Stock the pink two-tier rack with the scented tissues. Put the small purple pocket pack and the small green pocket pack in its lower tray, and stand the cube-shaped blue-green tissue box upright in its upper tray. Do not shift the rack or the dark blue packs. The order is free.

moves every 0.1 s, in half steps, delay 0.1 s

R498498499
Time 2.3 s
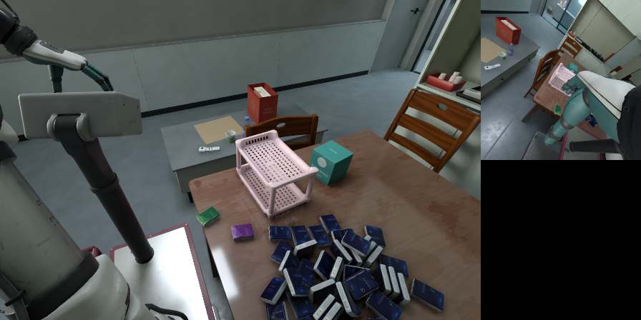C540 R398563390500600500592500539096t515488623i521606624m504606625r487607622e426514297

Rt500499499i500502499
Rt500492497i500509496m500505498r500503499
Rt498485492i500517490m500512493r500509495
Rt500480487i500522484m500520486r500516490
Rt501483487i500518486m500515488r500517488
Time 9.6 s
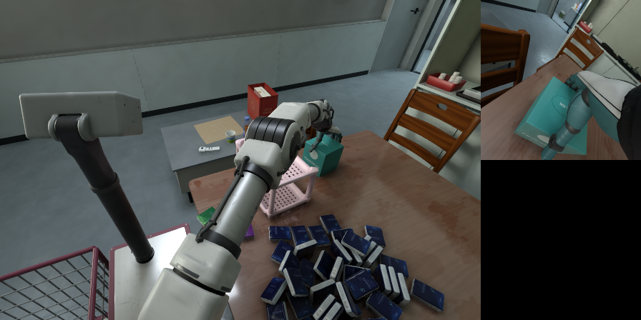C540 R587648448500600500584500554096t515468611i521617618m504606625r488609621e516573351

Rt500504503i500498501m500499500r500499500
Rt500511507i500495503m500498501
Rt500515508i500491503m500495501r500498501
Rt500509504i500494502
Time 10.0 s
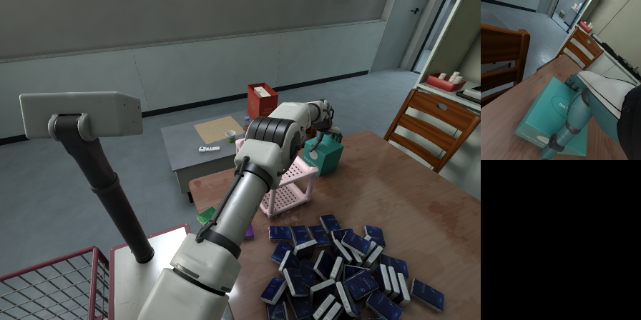C540 R587648448500600500584500554096t516474615i521613619m504605625r488608620e516573351

Rt500506502i500493503m500490500
Rt499505502i500495503m500488500r500499500
R498492496t499506502i500494503m500488500r500498501
Rt498510503i500492503m501487500r500496501
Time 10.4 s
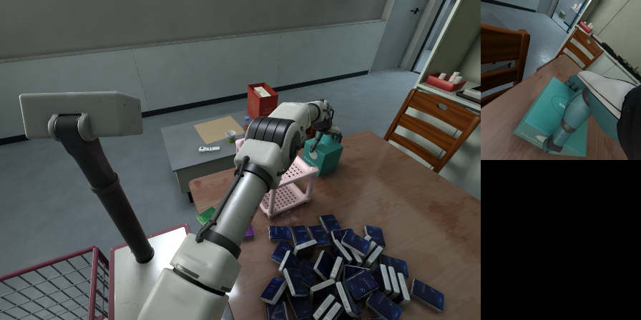C540 R587648448500600500584500554096t516480618i521607622m504602625r488607621e516573351

Rt498510503i500491503m501486500
Rt498510503i500491503
Ri499490503r500498500
R497492498
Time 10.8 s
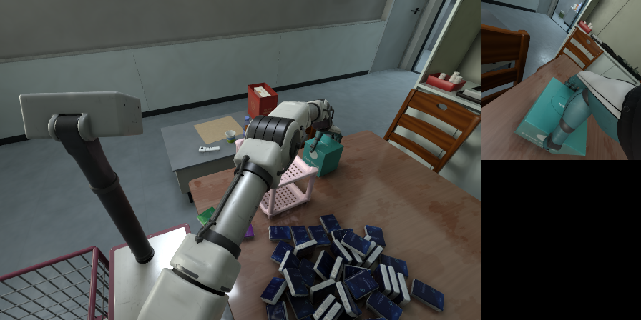C540 R587648447500600500584500554096t516483619i521607623m504602625r488603622e516572351

R492478494t497508502i499489503m500485500
R485458489500502500500
R477436484500504500500t497507502r500497501
R470420481500504500500
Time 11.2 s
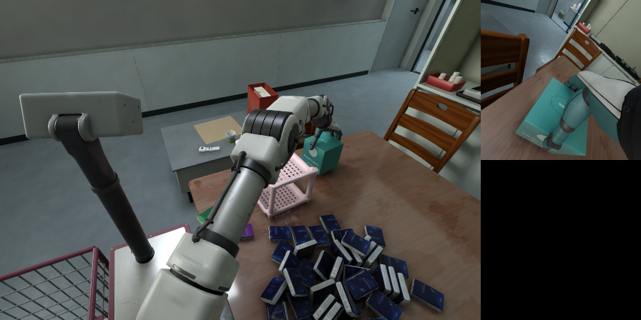C540 R584640446500600500585500553096t516482619i521606623m503602625r487603622e513565349

R465408477500504500500
R462406475500506500500
R457406474500506500500t497508502i500490503m501485501
R451406472500506500500
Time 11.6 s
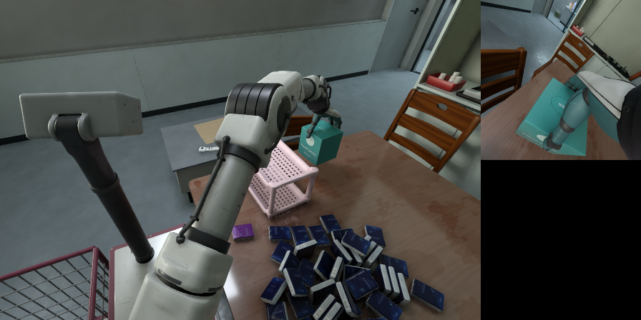C540 R576621441500600501587499550096t516482619i521606623m503602625r487602622e505548344

R449416468499506502500
R440418467
R435432463500504500500
R428444460498504499500
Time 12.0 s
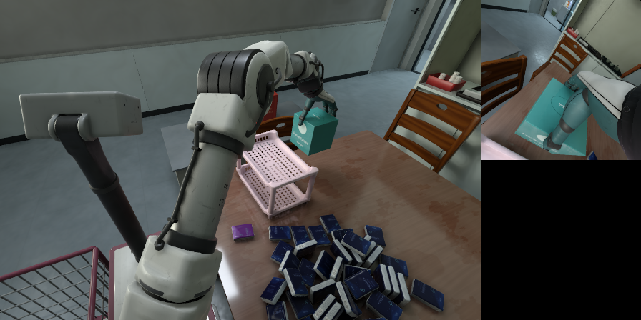C540 R564605434500600501588500547096t516482619i521606623m503602626r487602622e495533336

R421460456497504500500
R415472454
R409486452500502500500
R412502451498502499500
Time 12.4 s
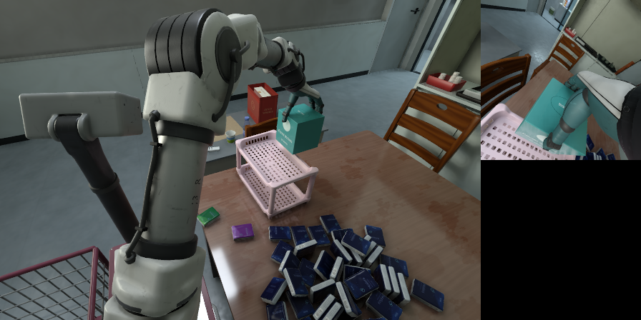C540 R547599424500600501589500545096t516482619i521606623m503602626r487602622e482521327

R417518455
R432532461499502502500
R451534472
R467528481
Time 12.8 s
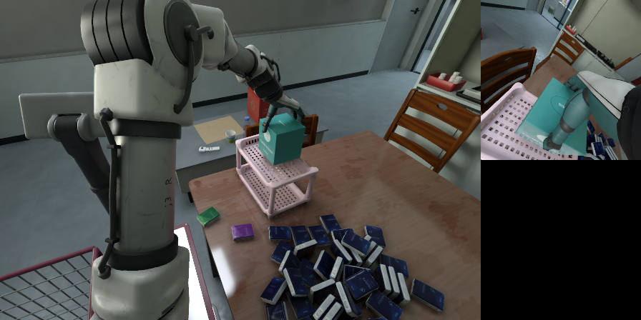C540 R532606416500600500590500544096t516482619i521606623m504602626r487602622e472516321

R483522490
R494516495
R498510499
R498506499
